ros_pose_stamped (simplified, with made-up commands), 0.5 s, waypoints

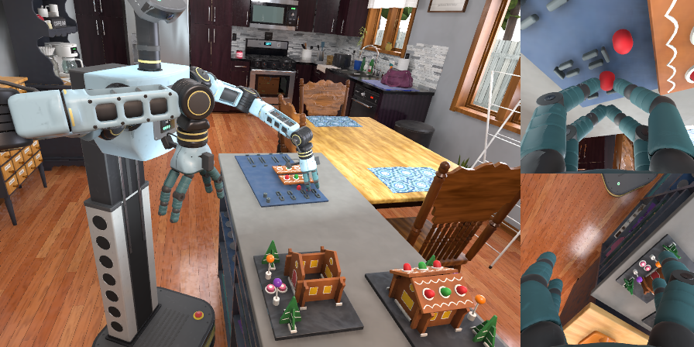R 332 -290 290, 0 0 -100, 36 93 0, 112, tips 19 -66 131, 19 66 131, -19 66 131, -19 -66 131. L 537 390 42, 34 4 -94, -14 99 0, 12, tips 18 13 130, 19 -15 131, -19 -7 130, -19 4 130. Base. Camera 611 -831 653, -22 87 -43, 96 28 8
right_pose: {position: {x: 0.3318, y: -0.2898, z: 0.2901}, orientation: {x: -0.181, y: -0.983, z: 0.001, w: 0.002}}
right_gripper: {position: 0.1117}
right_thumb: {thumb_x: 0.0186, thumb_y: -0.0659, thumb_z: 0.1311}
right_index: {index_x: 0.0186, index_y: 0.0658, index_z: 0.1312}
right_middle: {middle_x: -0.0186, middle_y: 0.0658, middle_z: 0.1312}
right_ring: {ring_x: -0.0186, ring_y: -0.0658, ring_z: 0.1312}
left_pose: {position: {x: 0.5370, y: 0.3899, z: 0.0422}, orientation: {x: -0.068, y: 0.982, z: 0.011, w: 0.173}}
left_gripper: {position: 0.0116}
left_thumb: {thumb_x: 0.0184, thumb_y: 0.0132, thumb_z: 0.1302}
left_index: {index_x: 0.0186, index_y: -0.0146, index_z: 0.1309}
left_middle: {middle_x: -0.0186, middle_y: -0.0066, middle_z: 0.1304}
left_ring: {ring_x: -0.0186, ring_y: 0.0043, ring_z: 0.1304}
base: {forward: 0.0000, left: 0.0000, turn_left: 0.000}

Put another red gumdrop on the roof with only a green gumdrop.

right_pose: {position: {x: 0.3317, y: -0.2899, z: 0.2901}, orientation: {x: -0.181, y: -0.983, z: 0.000, w: 0.002}}
right_index: {index_x: 0.0186, index_y: 0.0657, index_z: 0.1312}
right_middle: {middle_x: -0.0186, middle_y: 0.0657, middle_z: 0.1312}
right_ring: {ring_x: -0.0186, ring_y: -0.0657, ring_z: 0.1312}
left_pose: {position: {x: 0.5170, y: 0.4272, z: 0.0888}, orientation: {x: 0.063, y: 0.983, z: -0.011, w: 0.174}}
left_gripper: {position: 0.0003}
left_thumb: {thumb_x: 0.0184, thumb_y: 0.0037, thumb_z: 0.1262}
left_index: {index_x: 0.0186, index_y: 0.0016, index_z: 0.1244}
left_middle: {middle_x: -0.0186, middle_y: 0.0075, middle_z: 0.1230}
left_ring: {ring_x: -0.0186, ring_y: -0.0107, ring_z: 0.1223}
base: {forward: 0.0001, left: -0.0002, turn_left: 0.000}
